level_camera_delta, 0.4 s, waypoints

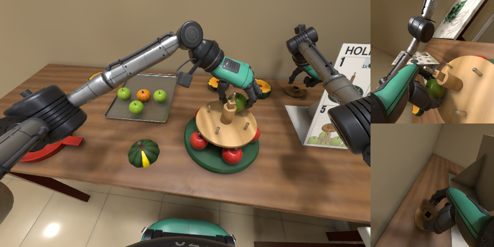R 487 378 524, 10 96 24, 97 -4 -24, 50, tips 15 14 125, 23 79 125, 7 79 125, -10 40 66, -21 39 59. L 150 296 319, 29 95 13, -90 22 38, 50, tips 15 -13 124, 24 -77 125, 6 -79 125, -10 -43 56, -22 -41 51. Base. Head 4 44. Camera 432, -1 78 62, 100 1 0

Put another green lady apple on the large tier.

R500500500500500500501i500500500r500500499l500500500 L493486502500498500510t500506500i500493500m500494500r501503503l500502503 B500500500
